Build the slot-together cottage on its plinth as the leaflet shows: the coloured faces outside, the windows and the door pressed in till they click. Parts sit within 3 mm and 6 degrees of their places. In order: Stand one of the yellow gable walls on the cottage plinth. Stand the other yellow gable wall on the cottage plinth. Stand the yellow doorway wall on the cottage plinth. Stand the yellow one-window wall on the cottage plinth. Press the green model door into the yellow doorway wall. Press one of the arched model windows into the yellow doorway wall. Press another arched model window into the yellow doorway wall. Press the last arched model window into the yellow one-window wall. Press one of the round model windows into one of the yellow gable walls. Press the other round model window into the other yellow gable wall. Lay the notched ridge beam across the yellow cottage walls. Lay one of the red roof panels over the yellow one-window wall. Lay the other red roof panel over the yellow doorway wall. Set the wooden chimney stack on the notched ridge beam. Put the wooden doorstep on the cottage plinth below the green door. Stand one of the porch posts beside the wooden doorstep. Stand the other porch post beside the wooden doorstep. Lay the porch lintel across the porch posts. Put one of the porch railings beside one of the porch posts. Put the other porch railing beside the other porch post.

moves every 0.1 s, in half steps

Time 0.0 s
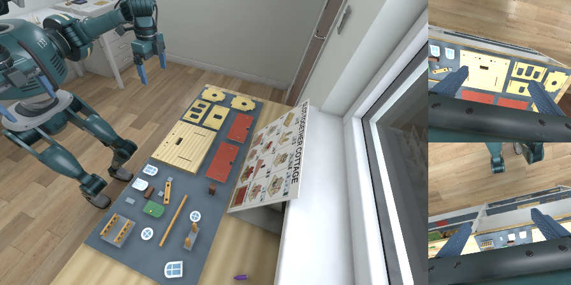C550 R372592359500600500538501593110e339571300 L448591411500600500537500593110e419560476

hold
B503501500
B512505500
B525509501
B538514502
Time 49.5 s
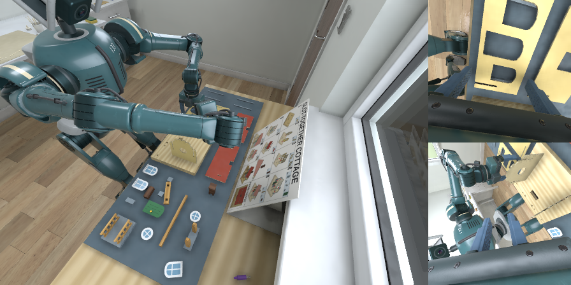C550 R488600365460551576525586455030e435570333 L479660432501600499593499464100e476603508

L500518500
hold
L500502500
L500500500500500500476
hold
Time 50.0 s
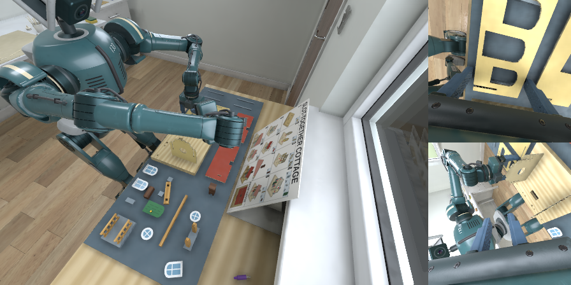C550 R488600365460551576525586455030e435570333 L479661432501600499593498464096e475604508

hold
hold
hold
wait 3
R496506509 L500494500
R491514519501498502500 L500484500
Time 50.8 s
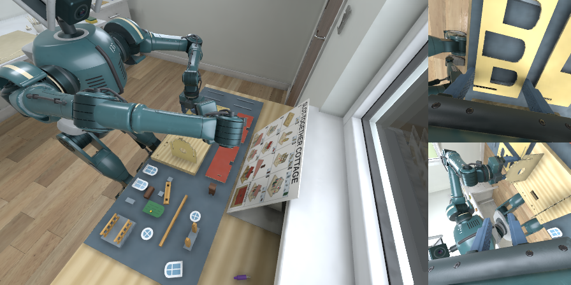C550 R488601366460551576525586455030e435570333 L479661432501600499593498464085e475604508

R482520532e482492474 L499470498499500498500
R477528542e479496462 L498456492499502496500
R473530545e477494465 L494438481498508494500
R475530545 L489422468495514491500e519462472
R481522537 L484410453494522487500e525458457
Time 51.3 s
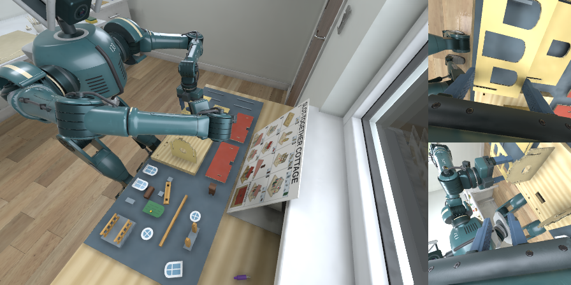C550 R482608376459551576524586456030e431568326 L478647428506600497591493459085e478598505

R488516524 L480404437491528484500
R495508510 L473410422488534481500
L471420413483538478500
L465434400479542477500
R500500500 L461446393476546476500
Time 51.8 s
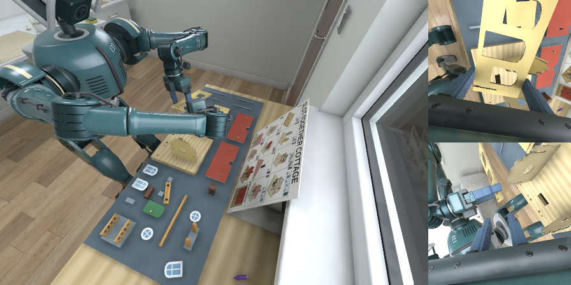C550 R480610379459551576524586456030e430568325 L471625408520596480571472436085e485589487

L461460395475546478500
L465470408476540482500
L474478432482528488500
L483486455488518493500
L493492477493510496500
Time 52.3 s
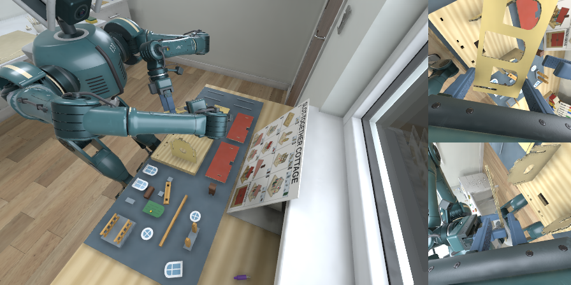C550 R480610379459551576525586456030e430568325 L462617387524587458543451424085e486587473

hold
L500500500
hold
R499500502
R494506514
R489512526500502500500
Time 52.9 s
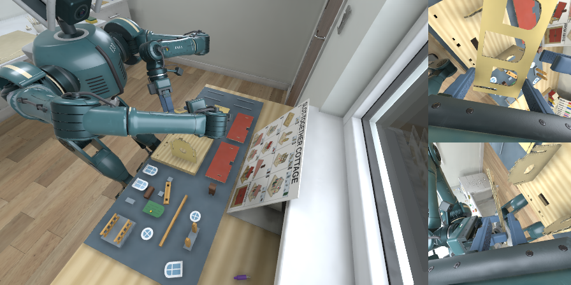C550 R480610381459551576525586456030e430568325 L462617386524587456542450424085e486588473

R480522539
R477526544
R481522535
R490514522
hold
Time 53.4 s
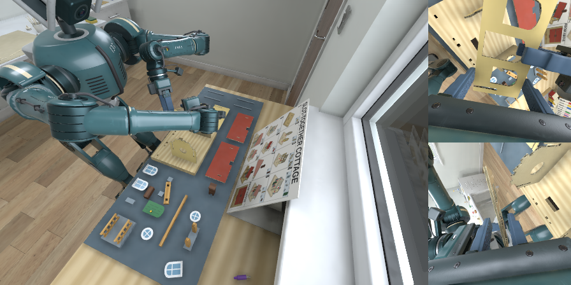C550 R475616389459551576524586455030e429567324 L462617386524587456542450424085e486588473

R499502502
hold
R500500500500500500470
hold
hold
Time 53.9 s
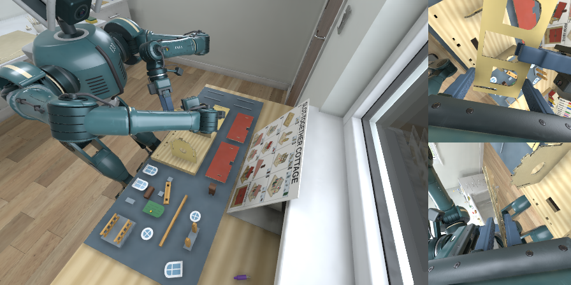C550 R475616390459551576524586455015e429568324 L462617386524587456542450424085e486588473

hold
hold
hold
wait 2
L500502500501500502515
hold
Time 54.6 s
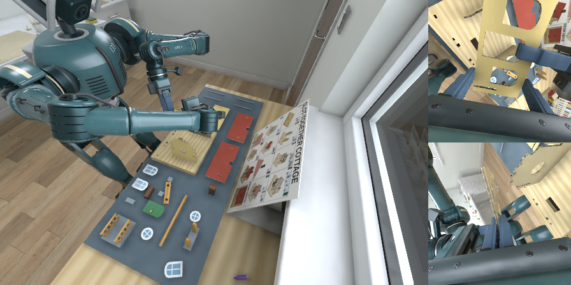C550 R475616390459550576524586456003e429568324 L462617386524586456542449424085e486588473

hold
hold
hold
hold
L499496502
L497488505
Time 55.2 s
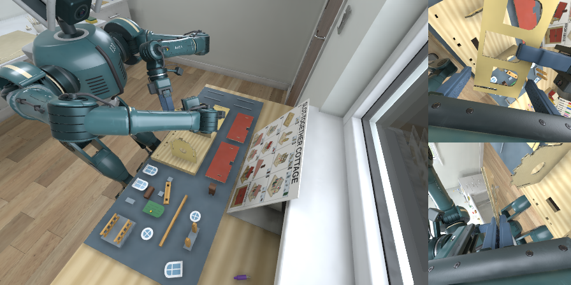C550 R475616390459551576524586455003e429568324 L462617386524587456542450424100e486588473

L496478514
L496470524502498499500
R498500501497498497500 L503468541504492501500e498472528
R498498499491494492500 L513474559508484506500
R495496497482486487500 L527484580511476509500
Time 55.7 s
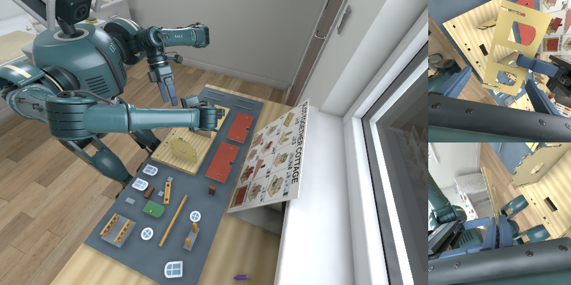C550 R475616390459554574527584454003e429566324 L463610395525588460547453426100e486583479

R491496496472478481500 L542498594513470511500
R489492497463470473500 L551510604516464512500
R488490493457464465500e491426548 L554516609517462514500
R489488491454460457500e481418549 L555516611517460516500
R491488492455460453500e471420544 L555516611515460516500
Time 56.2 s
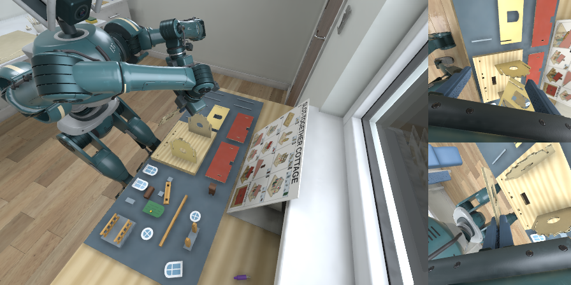C550 R472613388465587534566549443003e427550334 L477613425523596482576471442100e480584502

R495492491459460451500e467426537 L550516602513462517500
R498500492463462452500e463434529 L542514590511468516500
R498508494471466456500e463446523 L534510569508474512500
R499516496479472462500 L524508547506482507500
R499520498486480473500 L514504527505490503500
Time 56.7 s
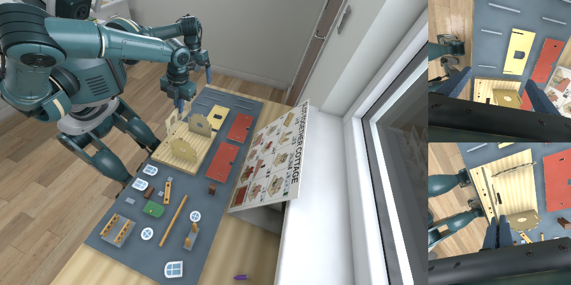C550 R471614386494600503591507458003e418535341 L486615443515599493590484460100e472586517

R500520500493488483500 L505502511502496501500
R500518500498494492500
R502518499
R500516500
R500508500
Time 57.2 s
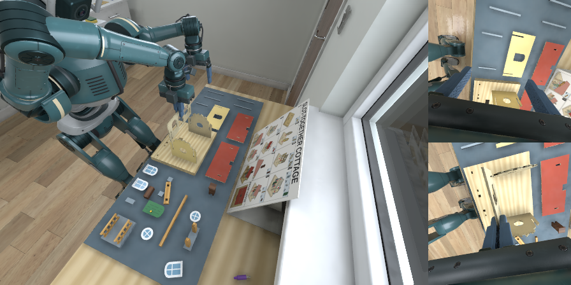C550 R472619386502600500593498464003e418534342 L486616444514599494591485461100e471586518

hold
hold
R502508499498502501500
R502518501497502503500
R502524501497500503500
R502526501496500501500
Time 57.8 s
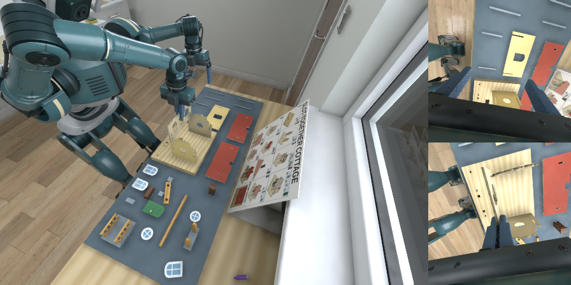C550 R472622386500600498593499463003e419535343 L486616444514599494591485461100e471586518

R501530502496500501500
R501536502
R500536500
R500530500
R500516500
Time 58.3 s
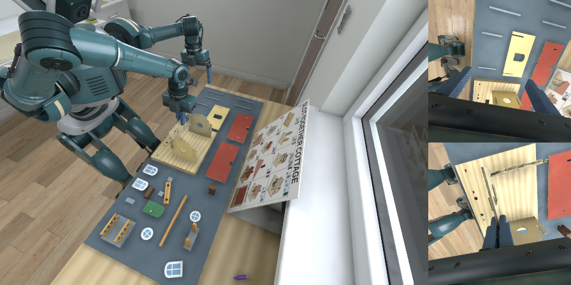C550 R472630386500600496593499463003e423538345 L486616444514599494591485461100e471586518

hold
hold
hold
R501500502498500501500
hold
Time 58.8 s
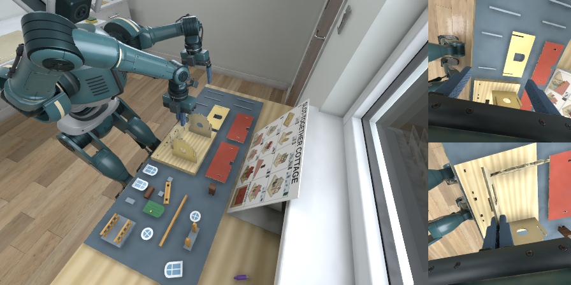C550 R472631386500600495593499463003e423539345 L486616444514599494591485461100e471586518

R499502504
R501506502
R500508500
R500508500
R500506500
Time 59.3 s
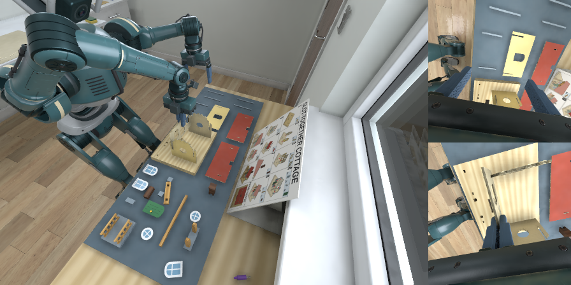C550 R472633387500600495593499463003e424539346 L486616444514599494591485461100e471586518

R500506500
R499506498
hold
R499502496
R499504496502500499500
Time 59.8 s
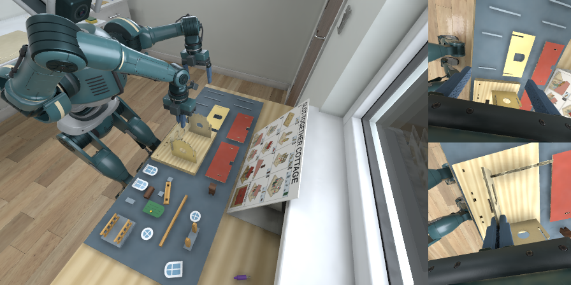C550 R472634386500600495593499463003e424540346 L486616444514599494591485461100e471586518

R499506496504500499500
R499508498506500498500
R499508498
R499508498e499498504
R500508500e500498506
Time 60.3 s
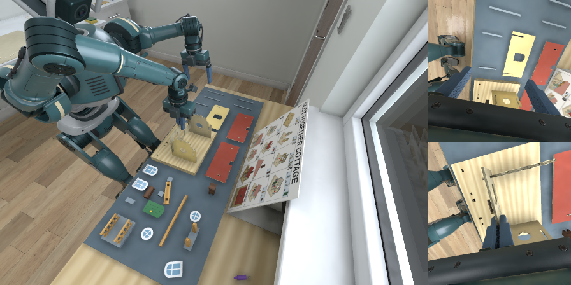C550 R472636386500600498593499463003e424540344 L486616444514599494591485461100e471586518

R501508502
R500510500
R500512500
R500512500
R500512500
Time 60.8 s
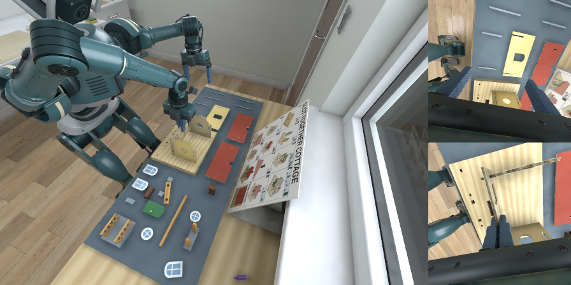C550 R472639386501600498593499463003e425541345 L486616444514599494591485461100e471586518

R499512498
R500512500
R500512500
R500510500
R500510500
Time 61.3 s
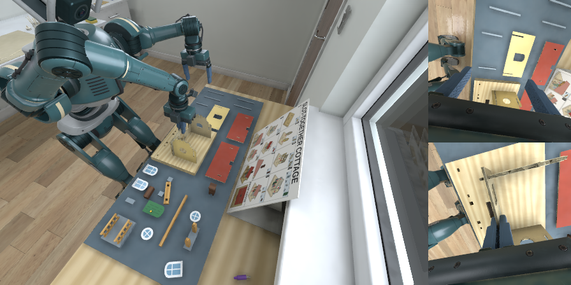C550 R472642386501600498593499463003e426543345 L486616444514599494591485461100e471586518

R500512500
R500512500
R500512500
R500510500e504510493
R500500500e500500500
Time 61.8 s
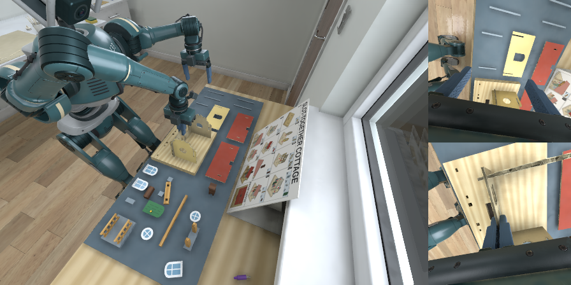C550 R472644386501600499593499463003e427544344 L486616444514599494591484461100e471586518

hold
hold
hold
hold
hold
R500500500500500500519
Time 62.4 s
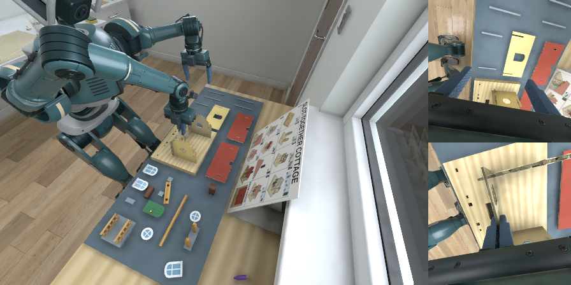C550 R472644386501600499593499463004e427544345 L486616444514599494591485461100e471586518

hold
hold
hold
hold
L505508494
L509520489501500502500
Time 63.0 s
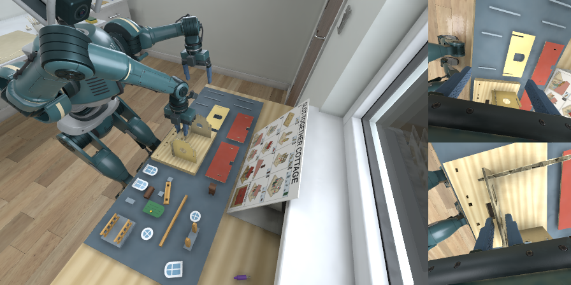C550 R472644386501600499593499463022e427544345 L487616444514599494591484461100e471586517

R500492500 L519538478501500504500
R500482500 L527552469502498506500
R499468498 L534568459502498508500
R498454499500498500508 L540580451505498509500
R498438492503490495500 L543584446505498509500
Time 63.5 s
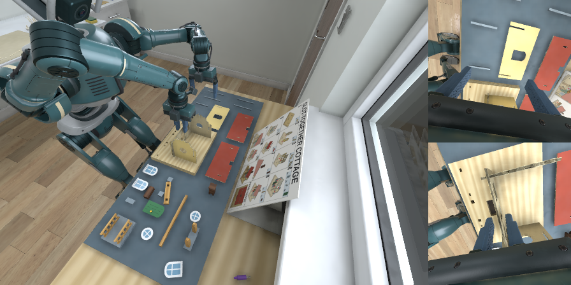C550 R472639386501600499593499463023e425541344 L493629436509600496592490462100e477593509

R497424484507482488500 L543584448502498508500
R496414470512470482500 L539576453502498506500
R491408461516458477500e420480411 L535564461502500506500
R489406453523448472500e408500389 L525546470501500504500
R488404449527444469500 L515530481
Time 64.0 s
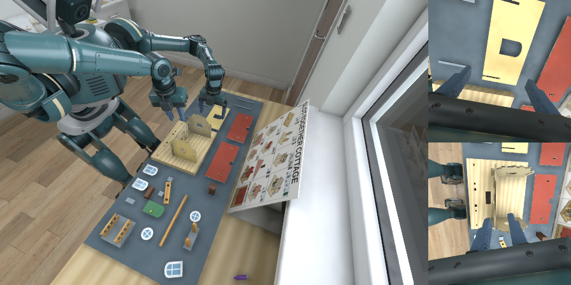C550 R470615378517598514598484493030e407536324 L504649424501600499593499463100e481601496

R485402448532442472500 L508514491500500500500
R483402449533442476500
R482412453532446480500
R485426461527454486500e466550454
R488446472521466492500e483530476 L500500500
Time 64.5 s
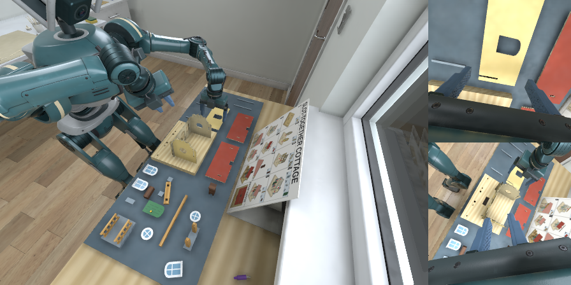C550 R466593366521586547588462528030e389551301 L504651422501600499593499463100e482601494

R493464483515478494500
R496482493508488498500
hold
hold
hold
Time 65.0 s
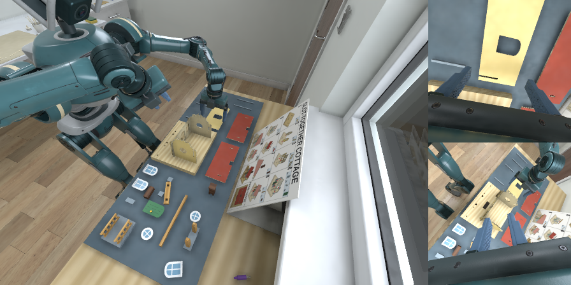C550 R464586363517580557582456537030e388554299 L504651422501600499593499463100e482601494

L500516500500498500500
L502532499
L500544500502498501500e499512496
L500542500e499510496
L500530500500498500500
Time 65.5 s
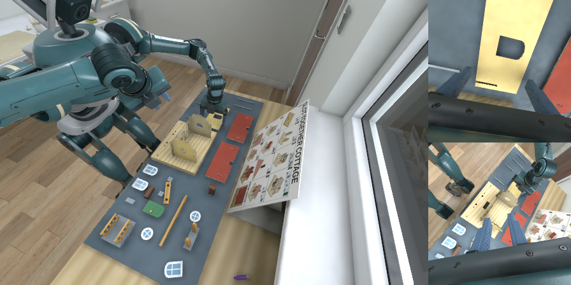C550 R464586363517580557582457537030e388554299 L505659422500600500593500464100e481604494

L500516500
L501508502
hold
L500500500
L500498500500500500476
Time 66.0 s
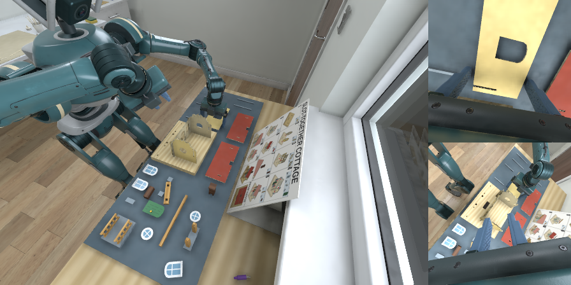C550 R464586363517580557582457537030e388554299 L505661422500600500594499465100e481605494

hold
L500500500
hold
hold
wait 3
R502508506 L500494500
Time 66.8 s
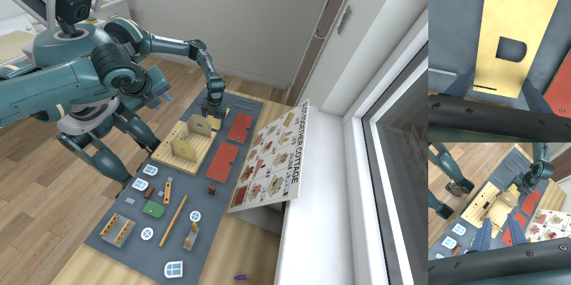C550 R464586363517580557582457537030e388554299 L505661422500600500594499465085e481605494

R504520513 L500486500
R507534523 L499472498499502498500
R511544530 L496458495497508497500
R512550536 L490440488490518495500
R510548535 L482424482485530492500
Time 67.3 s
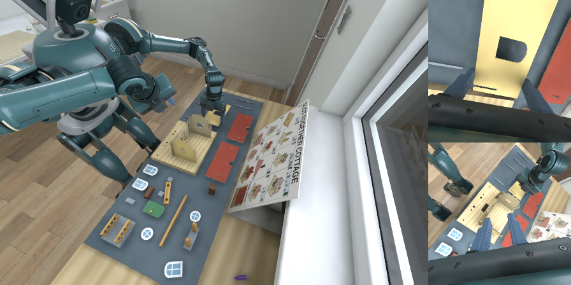C550 R467595370517580557582457537030e393555300 L504652421503600496591496459085e481602495

R508538527e517500508 L473410472476544488500
R505526517 L466400462469556486500
R503512510 L459400458466562489500
L454408455462566492500e493482525
L450422456459568495500
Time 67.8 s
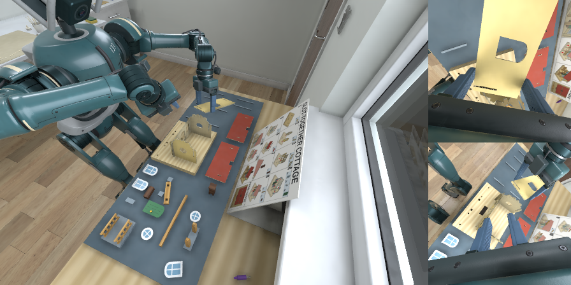C550 R468601374517580557582457537030e396555301 L495629413505596471564474428085e480596501

L448432457458568500500
L447442459458568506500
L447446459460568512500
L443452462461568515500
L441458463464568519500
